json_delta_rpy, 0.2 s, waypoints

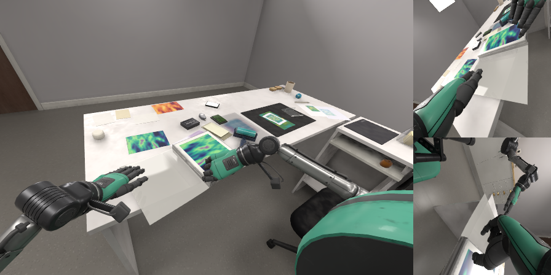R 441 -291 69, 57 -2 -82, -3 100 -4, 27, tips 15 17 124, 15 76 126, 6 43 74, -10 40 66, -21 39 60. L 482 -18 51, 7 -6 -100, -77 64 -9, 30, tips 56 -104 74, 27 -143 97, 5 -154 102, -17 -145 97, -40 -121 88. Camera 164 -48 498, 65 -47 -60, -52 -85 10

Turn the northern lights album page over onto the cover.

{"right": {"position": {"x": 4.8, "y": -55.4, "z": -1.0}, "rotation": {"roll": 7.1, "pitch": -1.8, "yaw": -2.1}, "grip": 0.29, "thumb": {"thumb_x": 0.2, "thumb_y": -0.4, "thumb_z": 0.2}, "index": {"index_x": -0.1, "index_y": 0.0, "index_z": 0.0}, "middle": {"middle_x": 0.0, "middle_y": 0.0, "middle_z": 0.1}, "ring": {"ring_x": 0.0, "ring_y": 0.0, "ring_z": 0.1}, "little": {"little_x": 0.0, "little_y": 0.1, "little_z": -0.3}}, "left": {"position": {"x": -9.2, "y": -42.5, "z": -15.3}, "rotation": {"roll": -0.1, "pitch": -0.2, "yaw": -0.1}, "grip": 0.32, "thumb": {"thumb_x": 0.0, "thumb_y": 0.0, "thumb_z": -0.1}, "index": {"index_x": 0.0, "index_y": -0.4, "index_z": -0.7}, "middle": {"middle_x": 0.2, "middle_y": 0.6, "middle_z": -0.6}, "ring": {"ring_x": -0.1, "ring_y": 0.0, "ring_z": 0.0}, "little": {"little_x": -0.8, "little_y": -2.8, "little_z": -3.9}}}
